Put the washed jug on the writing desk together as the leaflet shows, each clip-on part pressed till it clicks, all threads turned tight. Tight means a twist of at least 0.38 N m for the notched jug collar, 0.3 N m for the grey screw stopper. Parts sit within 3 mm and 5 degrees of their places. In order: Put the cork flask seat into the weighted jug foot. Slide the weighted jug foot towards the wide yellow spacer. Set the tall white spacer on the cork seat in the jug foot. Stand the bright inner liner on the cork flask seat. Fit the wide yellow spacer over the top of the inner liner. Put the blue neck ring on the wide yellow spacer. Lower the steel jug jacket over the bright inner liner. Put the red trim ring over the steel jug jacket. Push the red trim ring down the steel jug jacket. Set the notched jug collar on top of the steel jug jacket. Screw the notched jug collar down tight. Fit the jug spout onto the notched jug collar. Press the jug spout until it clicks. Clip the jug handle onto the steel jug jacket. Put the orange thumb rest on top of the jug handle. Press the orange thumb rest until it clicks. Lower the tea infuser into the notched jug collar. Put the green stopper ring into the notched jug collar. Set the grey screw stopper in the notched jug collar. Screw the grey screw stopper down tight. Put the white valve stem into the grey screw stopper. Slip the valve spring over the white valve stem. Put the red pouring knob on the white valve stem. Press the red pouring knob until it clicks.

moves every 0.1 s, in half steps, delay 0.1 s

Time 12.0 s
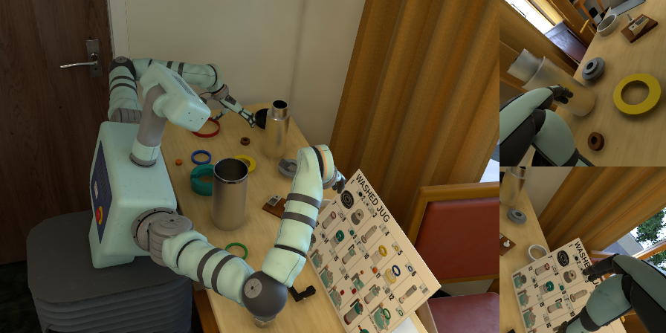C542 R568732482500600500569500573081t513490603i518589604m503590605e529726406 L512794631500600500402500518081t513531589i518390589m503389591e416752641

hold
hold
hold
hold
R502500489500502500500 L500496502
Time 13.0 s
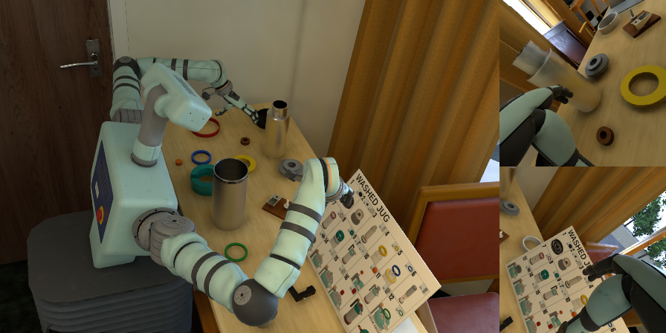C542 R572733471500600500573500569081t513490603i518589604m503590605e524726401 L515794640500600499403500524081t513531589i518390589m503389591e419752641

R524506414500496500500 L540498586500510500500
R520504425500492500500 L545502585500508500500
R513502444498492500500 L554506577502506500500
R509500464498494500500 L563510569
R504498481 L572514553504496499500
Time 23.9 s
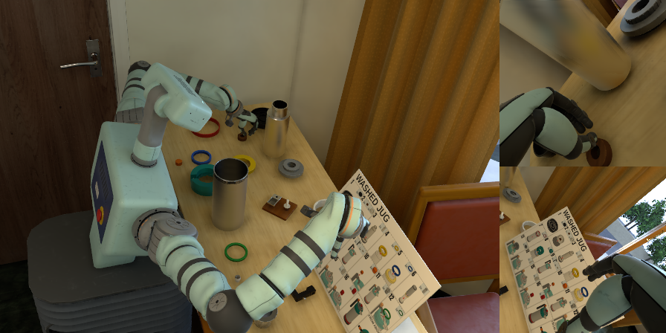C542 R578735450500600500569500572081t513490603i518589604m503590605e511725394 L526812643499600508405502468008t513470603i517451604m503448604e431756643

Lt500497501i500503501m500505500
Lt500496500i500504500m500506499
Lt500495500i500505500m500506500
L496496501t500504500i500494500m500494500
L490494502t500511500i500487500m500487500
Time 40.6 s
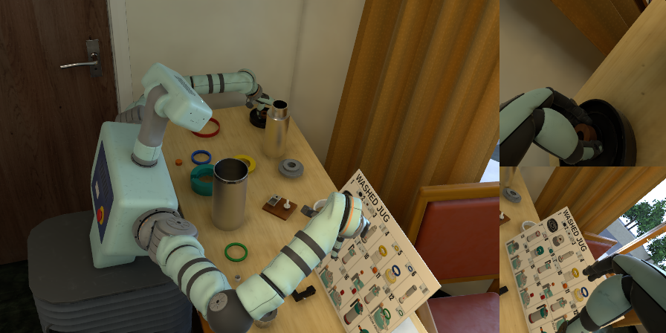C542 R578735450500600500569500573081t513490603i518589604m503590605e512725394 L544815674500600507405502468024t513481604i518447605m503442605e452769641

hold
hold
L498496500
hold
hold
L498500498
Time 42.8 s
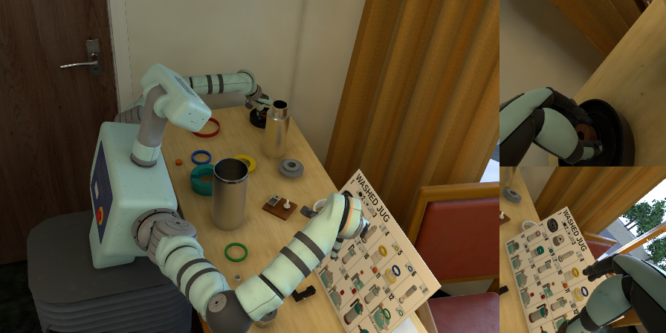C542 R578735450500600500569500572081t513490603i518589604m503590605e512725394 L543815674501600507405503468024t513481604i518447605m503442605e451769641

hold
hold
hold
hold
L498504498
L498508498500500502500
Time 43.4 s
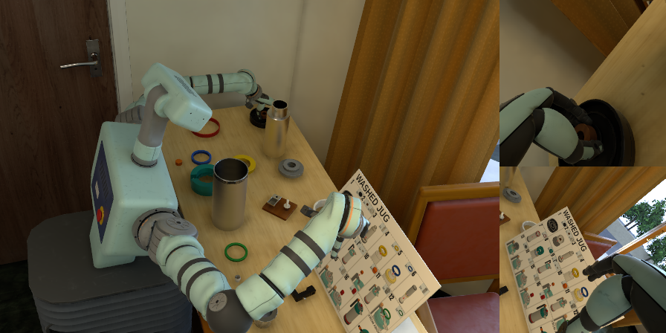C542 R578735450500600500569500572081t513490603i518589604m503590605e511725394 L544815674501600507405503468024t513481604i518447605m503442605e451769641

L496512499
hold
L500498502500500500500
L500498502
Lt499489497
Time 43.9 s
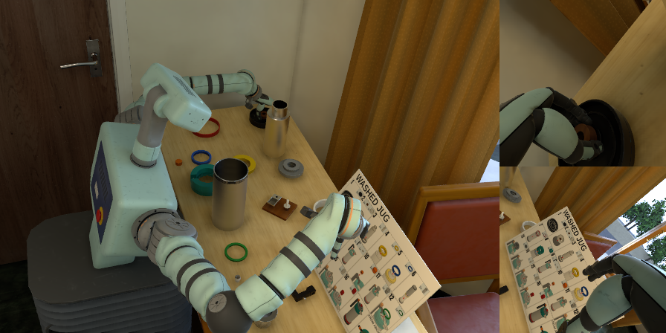C542 R578735450500600500569500572081t513490603i518589604m503590605e512725394 L544815674501600508405503468024t513481605i518448604m503442605e452769641

hold
hold
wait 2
L498496498
hold
L498496500
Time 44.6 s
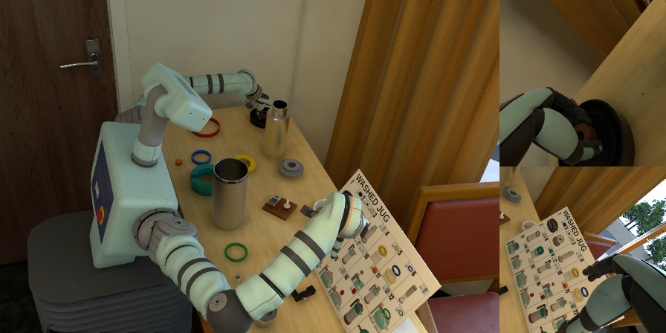C542 R578735450500600500569500572081t513490603i518589604m503590605e511725394 L544815674501600508405503468024t513481604i518447605m503442605e451769641

L498498502498500502500
L498504502
L498508500
L498498500
hold
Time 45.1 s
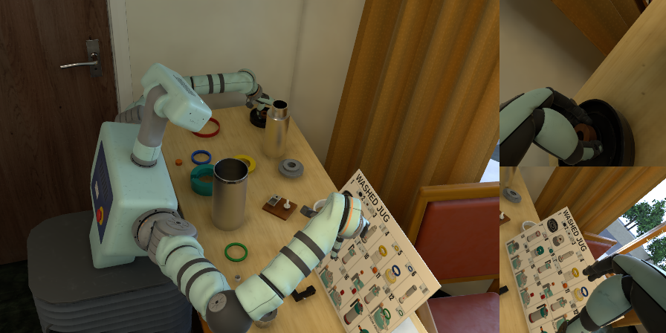C542 R578735450500600500569500572081t513490603i518589604m503590605e511725394 L544815674500600507405502468024t513481604i518447605m503442605e452769641

L498498500
hold
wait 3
L498502498
L498506498502500498500
L498510500
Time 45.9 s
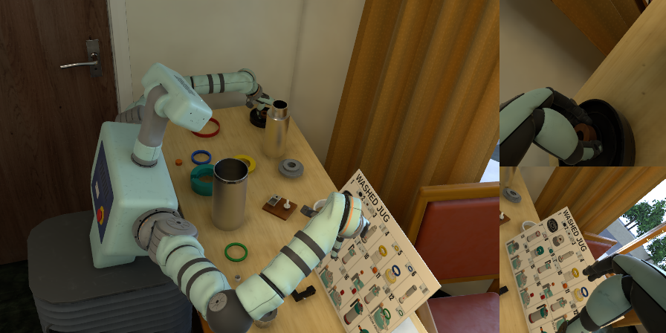C542 R578735450500600500569500572081t513490603i518589604m503590605e511725394 L544815674500600507405502468024t513481604i518447605m503442605e452769641

L498498500
L498498500498500502500
hold
hold
hold
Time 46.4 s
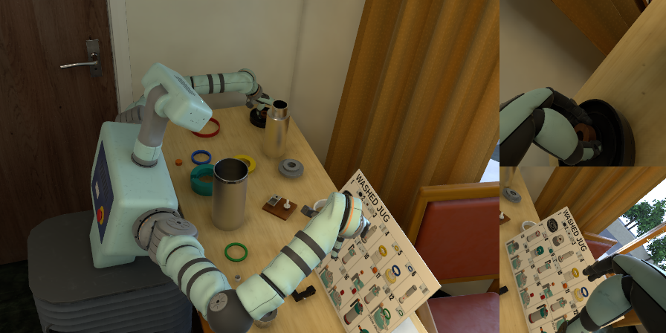C542 R578735450500600500569500572081t513490603i518589604m503590605e511725394 L544815674500600507405502468024t513481604i518448605m503442605e452769641

hold
Lt500493499m500507498
Lt500498500m500502500
Lt500501500i500499500m500499500
Lt500501500i500498500
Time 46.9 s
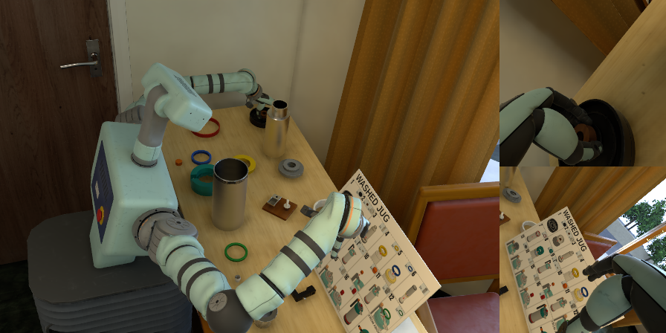C542 R578735450500600500569500572081t513490603i518589604m503590605e511725394 L544815674500600507405502468025t513482604i518447605m503441605e452769641

Lt500501500i500497500m500498500
Lt500502500i500496501m500497500
Lt500505500i500491501m500494500
Lt500511500i500481500m500487500
Lt500512500i500480500m500488500
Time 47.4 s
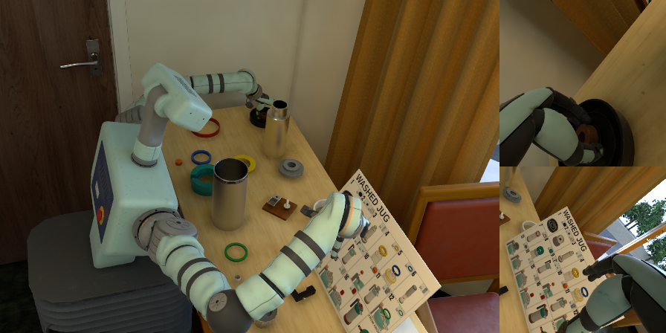C542 R578735450500600500569500572081t513490603i518589604m503590605e511725394 L543815674500600507405502468035t513486604i518441605m503436605e452769641

Lt500508500i500488500
L498494498t500504500i500496500
Lt500503500
hold
hold
hold
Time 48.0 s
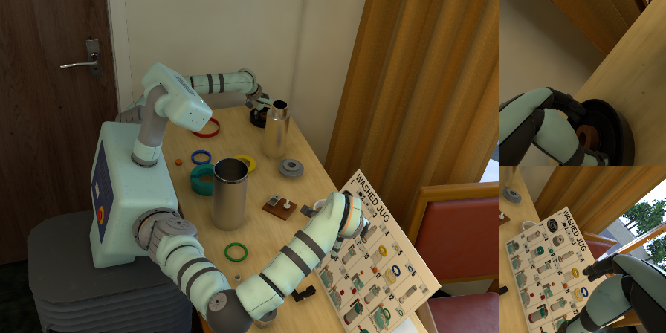C542 R578735450500600500569500572081t513490603i518589604m503590605e511725394 L543815674500600507405502468058t512496604i518425605m503426605e452769641

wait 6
L498492500
L498486498
L498484498
L498484498
hold
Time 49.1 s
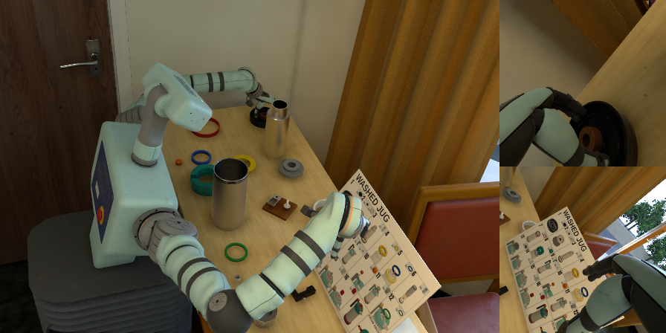C542 R578735450500600500569500572081t513490603i518589604m503590605e511725394 L544812674500600507405502468058t512496604i518425605m503426605e452768641

L498494500
hold
hold
L504490499
L513482504
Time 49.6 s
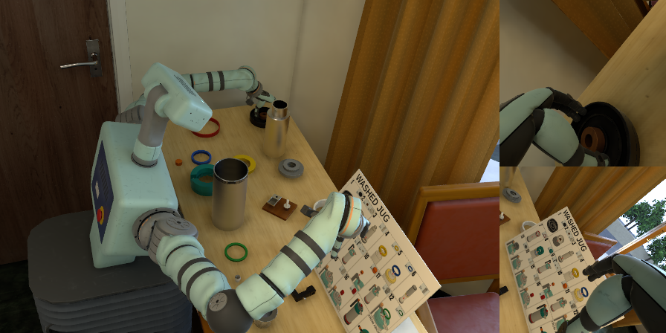C542 R578735450500600500569500572081t513490603i518589604m503590605e511725394 L544811675500600507405502468058t512496604i518425605m503426605e452768641

L528486509
L539496511
L532502508
L519506504
L507506503
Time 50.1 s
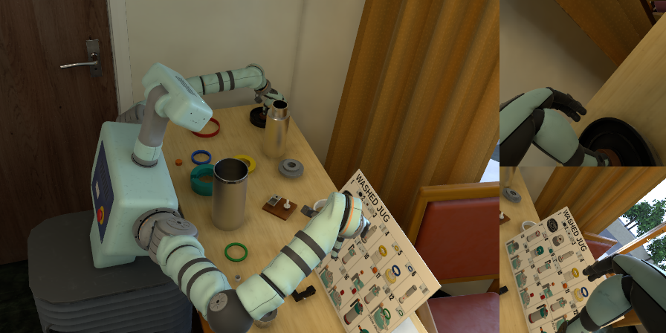C542 R578735450500600500569500573081t513490603i518589604m503590605e511725394 L552811677499600507405502468058t512496604i518425605m503426605e463769638

L498506502
L496506503
L496506501
hold
hold
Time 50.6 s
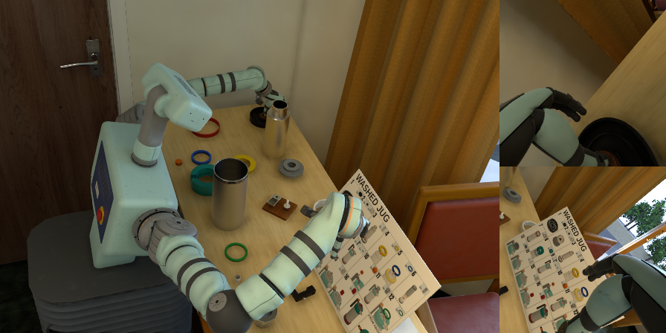C542 R578735450500600500569500572081t513490603i518589604m503590605e511725394 L552812678500600507405502468058t512496604i518425605m503426605e463770638

L498494500
L496484501
L496484501
hold
hold
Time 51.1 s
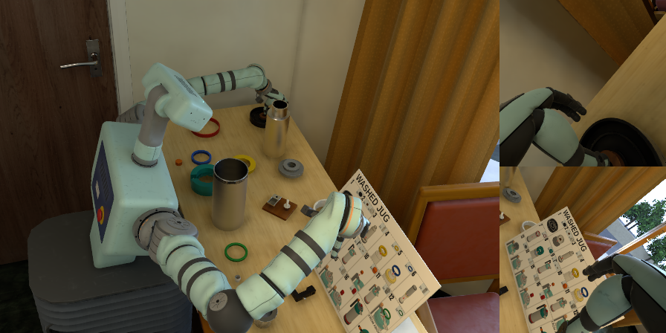C542 R578735450500600500569500573081t513490603i518589604m503590605e511725394 L552811678499600507405502468058t512496604i518425605m503426605e463769638

hold
L487498498498498498500t500502500i500498500m500498500
L475498497496494499500t500508500i500492500m500492500
L469498496494492499500t501513499i500488499m500487500
L467496496494490499500t501516497i500484497m500483498
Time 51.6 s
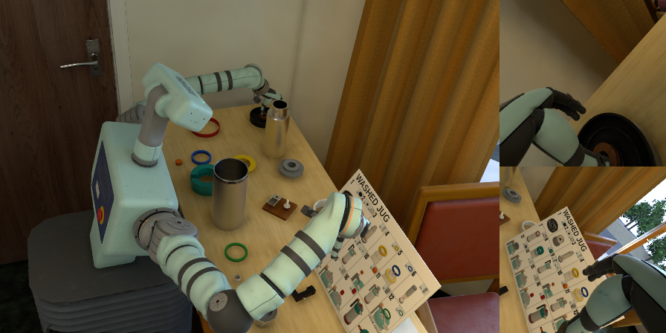C542 R578735450500600500569500573081t513490603i518589604m503590605e511725394 L549811678500600505406502465068t512501604i518420605m503421605e460769639

L469496498494490499500t500517494i500483493m500482494
L473498497494492499500t498517492i500483490m500482491
L482498500496496499500t497516489i500483488m500483488
Lt500512491i500488491
hold
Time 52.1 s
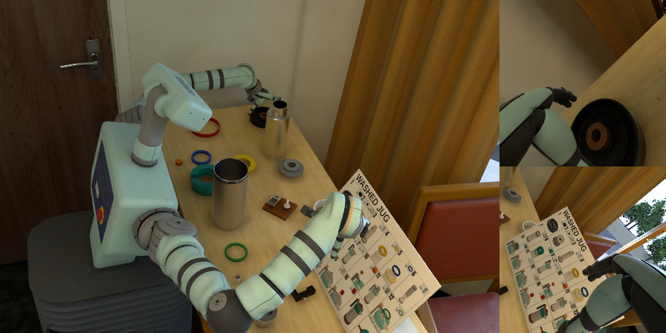C542 R578735450500600500569500572081t513490603i518589604m503590605e511725394 L543811677501600500409501459081t511526594i518394594m503394595e452768641

hold
hold
Lt501500499
hold
hold
hold
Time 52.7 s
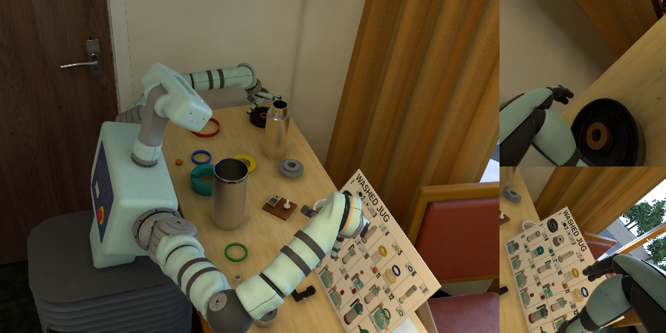C542 R578735450500600500569500572081t513490603i518589604m503590605e511725394 L543811677501600500409501459081t513530590i518391590m503390591e452768641

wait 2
L498512498t500495504i500506504m500504504
L497526496
L498528498i500505504m500505504
L498526498500498502500t500498502i500504503m500505504
L498514498i500503503m500505504
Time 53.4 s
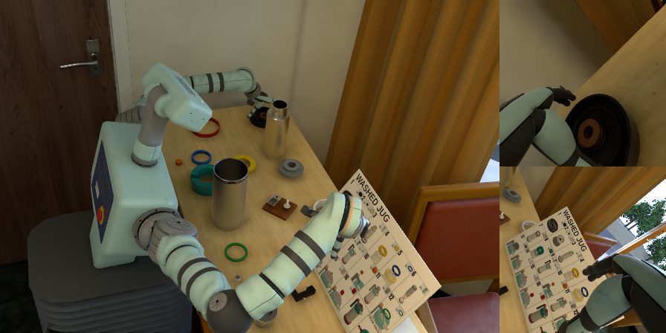C542 R578735450500600500569500572081t513490603i518589604m503590605e511725394 L542817677500600500409500459081t513526593i518396595m503395595e453770640

L498502498500500500500t500502499i500504503m500505504
Lt500503497i500505503m500506503
Li500501500m500506503
Lt500499501i500501501m500501500
Lt500493505i500505502m500502500
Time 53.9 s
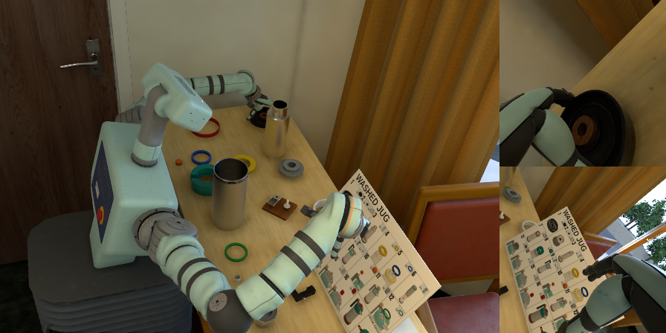C542 R578735450500600500569500572081t513490603i518589604m503590605e511725394 L543818677500600500409500459081t513529591i518399597m503401600e453771640

L498496498t500487508i500510504m501505501
Lt500484508i500513505m501508502
Lt500487507
Lt500488506i499512505m500509502
L497498496i499513505
L489498484
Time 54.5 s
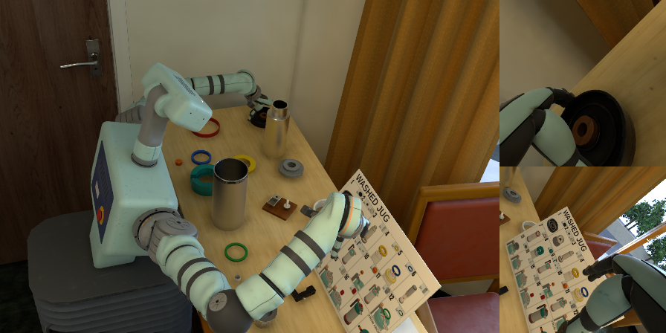C542 R578735450500600500569500572081t513490603i518589604m503590605e511725394 L542818677500600500409500459081t513523596i518401598m503402600e453771640

L478498470t500490504m501510503
L467498458
L462498451
L461498447t501493503i499515505m501512502
L463498446
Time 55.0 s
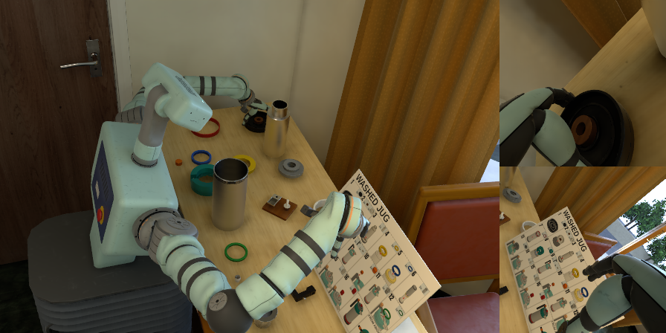C542 R578735450500600500569500573081t513490603i518589604m503590605e511725394 L536818667500600501409500459081t512521597i518401598m503401600e444768642

L463498446
L461498447
L461498447t501494502i499514505m501512503
L463498448i499515506
L463498448
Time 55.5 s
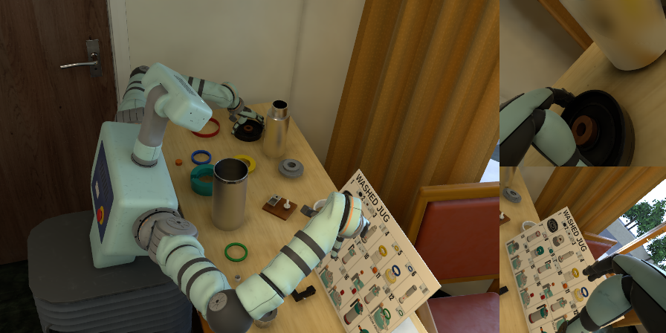C542 R578735450500600500569500572081t513490603i518589604m503590605e511725394 L525818652500600500409500459081t513521597i518401598m502401600e430759643

L463498448t500496502i499516506m501513503
L463498448
L464498450
L467498456
L473498465
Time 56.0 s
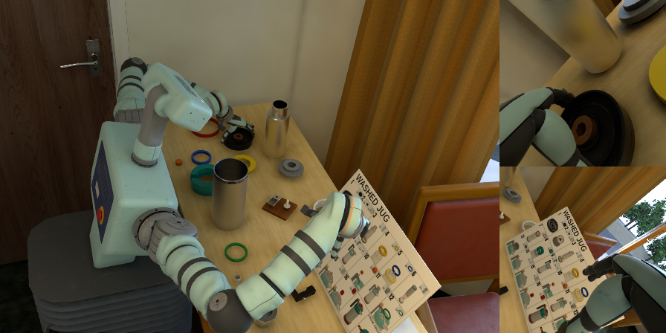C542 R578735450500600500569500572081t513490603i518589604m503590605e511725394 L517818640500600500409500459081t513521597i517401598m502401600e425753643

L484498481
hold
hold
Lt498495502i500517506m502513503
Lt498496502i500512505m502509503
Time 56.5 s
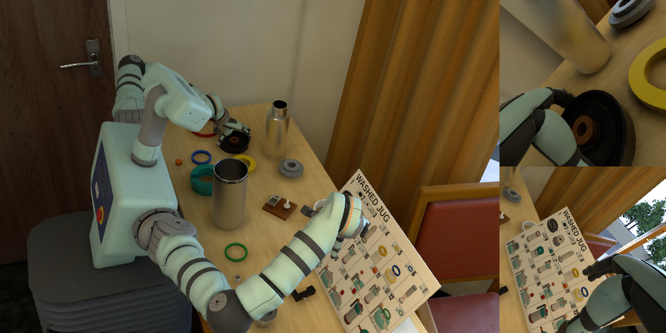C542 R578735450500600500569500572081t513490603i518589604m503590605e511725394 L514818636500600500409500459081t514522597i518401598m502402601e424750642

Lt499499501i500504502m500503501
Lt500500499i499499500m499499500
Lt498501499i499499499m499499499
Lt499502498i499499499m500499498
Lt499503498i500499499m500498498
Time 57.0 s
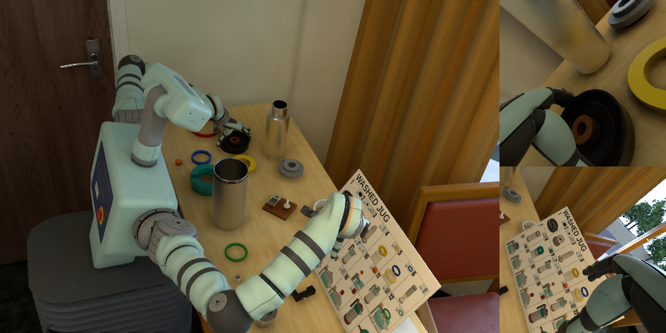C542 R578735450500600500569500572081t513490603i518589604m503590605e512725394 L514818636500600500409500459081t514523596i518398597m502400600e424750642

Lt500506495i500496496m500493494
Lt499505495i500495495m501493494
Li500497497m501496496
Lt499500500m501499499
Lt500498502i500500501
hold
Lt500499501
hold
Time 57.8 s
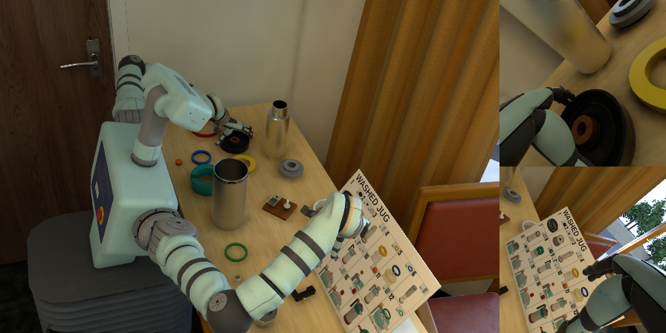C542 R578735450500600500569500572081t513490603i518589604m503590605e511725394 L514818636500600500409500459081t513528592i518393593m503393594e424750642

L498494500
L498480498
L498464498
L497460496500502500500
L496466489500504500500
L498474468500512500500
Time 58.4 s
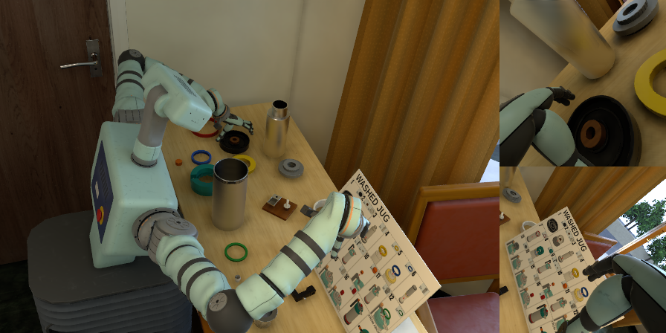C542 R578735450500600500569500572081t513490603i518589604m503590605e511725394 L514812636500600500409500459081t513527593i518394593m503393594e424744642

L499482445500522500500
L509488423500528498500
L522492408500532498500
L536494403500534500500
L549494407500534500500
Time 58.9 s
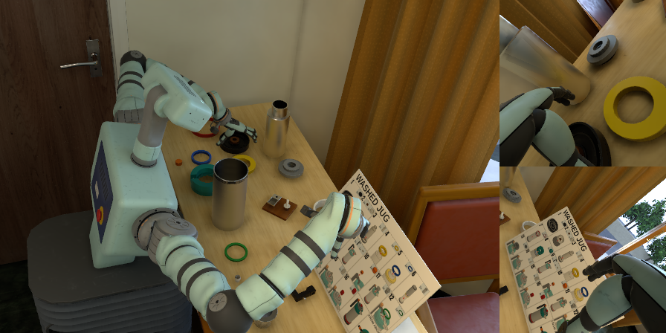C542 R578735450500600500569500572081t513490603i518589604m503590605e512725394 L517808619500600501402500479081t513527593i518394593m503393594e427749643

L558496413498532498500
L565496418498530498500
L570494423500528498500
L575494428500526498500
L580494431500524498500
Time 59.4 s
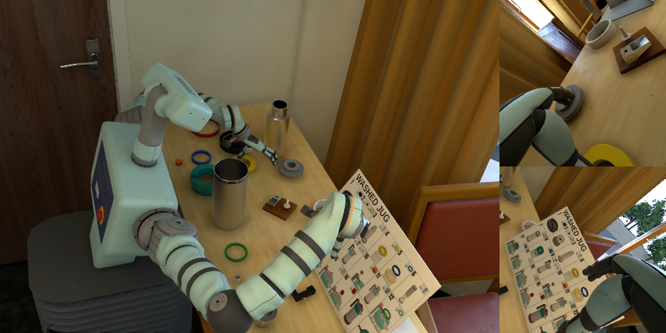C542 R578735450500600500569500572081t513490603i518589604m503590605e511725394 L534808596501600501400501509081t513527593i518394593m503393594e450770641

L583494436500522498500
L584496438498520498500
L584496440498518498500
L584498442500516498500
L585498444499514496500
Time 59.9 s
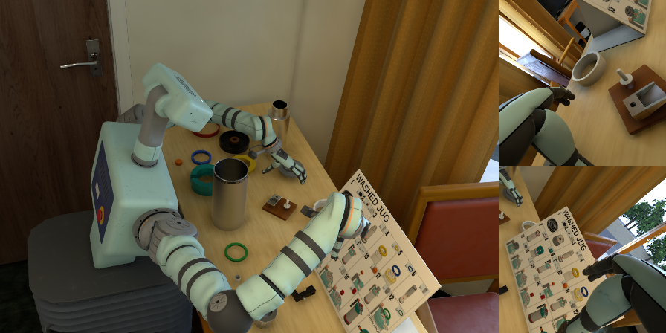C542 R578735450500600500569500572081t513490603i518589604m503590605e511725394 L558807577500600500405500530081t513527593i518394593m503393594e477777628

L585498444499512496500
L582498443499510496500
L578500444497510496500
L573502445498508498500
L556502454500500498500
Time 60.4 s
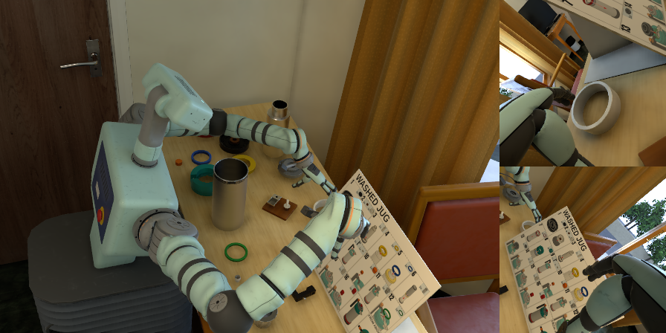C542 R578735450500600500569500572081t513490603i518589604m503590605e511725394 L583808559501600499410501544081t513527593i518394593m503393594e502776604

L538504466
L521510482
L507514496499496496500
L500510502500496498500
hold
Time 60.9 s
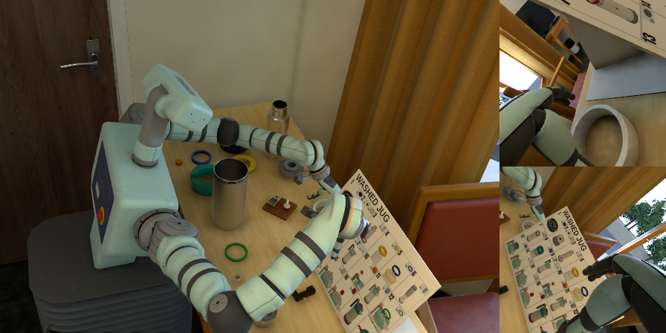C542 R578735450500600500569500572081t513490603i518589604m503590605e511725394 L591810551502600500410502543081t513527593i518394593m503393594e505776597

hold
L496496503
hold
L496500503t500496503i500507505m500505504
L497508505498500500500
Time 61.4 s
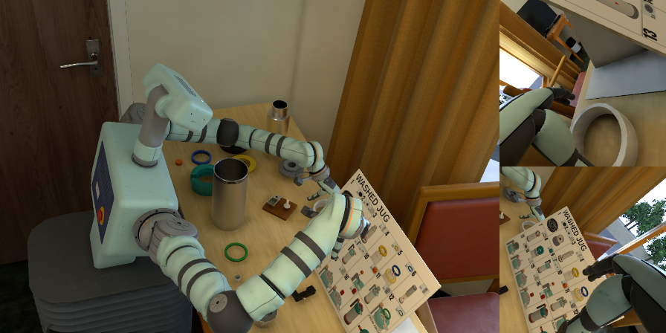C542 R578735450500600500569500572081t513490603i518589604m503590605e511725393 L591811552502600500409502542081t513527593i518394593m503393594e505776597

L497514505i500507505m500505504
L497514505t500498502i500506504m500505504
L498508502t500498501i500506503m500505503
L498502500t500498502i500507504m500505504
Lt500497502i500506503m500505503
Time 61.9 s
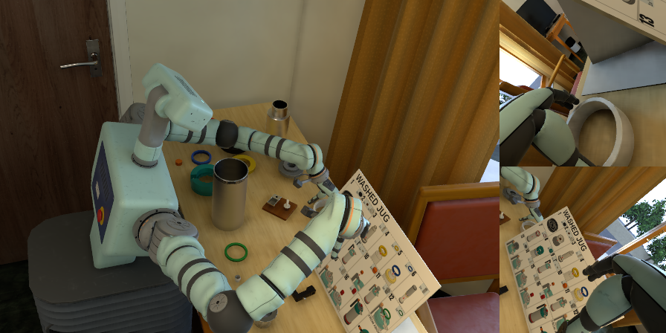C542 R578735450500600500569500572081t513490603i518589604m503590605e511725394 L592814552502600499409502542081t513523596i518404600m503401600e505778597

Lt500496502i500505503m500505503
Lt500495502i500505502m500506503
Lt500496502i500505502m500506502
Lt500497502m500506501
Lt500502499i500498499m500505500
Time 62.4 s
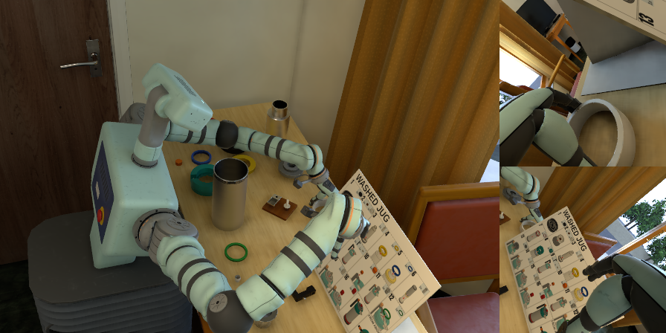C542 R578735450500600500569500572081t513490603i518589604m503590605e511725394 L592815552502600499409502542081t513517599i518411604m503409605e505778597

Lm500505501
Lm500506501
Lt500493503i500503502m500503501
Lt500485505i500509503m500504500
Lt500479506i500513504m500506501
Lm500509500
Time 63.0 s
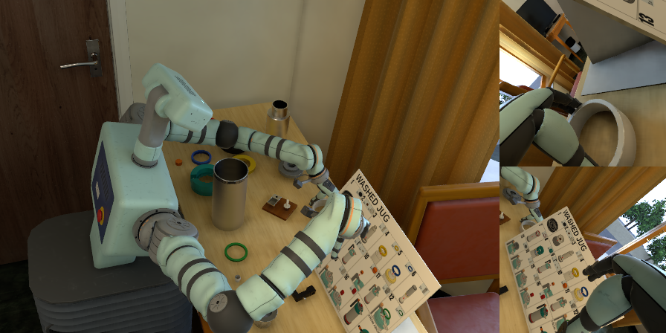C542 R578735450500600500569500573081t513490603i518589604m503590605e511725394 L592814552502600499409502542081t513516600i518412604m503414605e505778597

Lt499485503
L496492501i499513503m501511501
L496480501
L489472506500498498500
L477474519500494498500
